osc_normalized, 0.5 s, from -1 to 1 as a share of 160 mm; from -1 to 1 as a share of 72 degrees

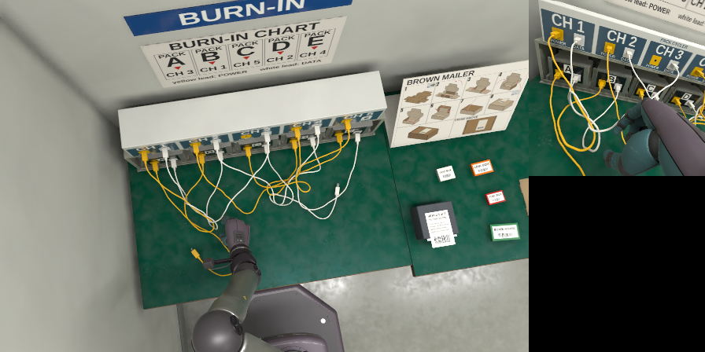R 490 136 132, 21 34 -92, 96 -26 13, 13, tips 16 27 125, 15 67 125, 7 43 74, -10 40 66, -22 39 60. Base. Camera 363 34 1581, 18 -4 -98, -17 -99 0

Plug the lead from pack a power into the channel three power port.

[-0.405, 0.374, -0.224, 0.177, -0.030, -0.394, 0.73, 0.000, 0.000, 0.000, 0.000, 0.000, 0.000, 0.000, 0.000, 0.000, 0.000, 0.000, 0.000, 0.000, 0.000, 0.000, 0.000, 0.000, 0.000]
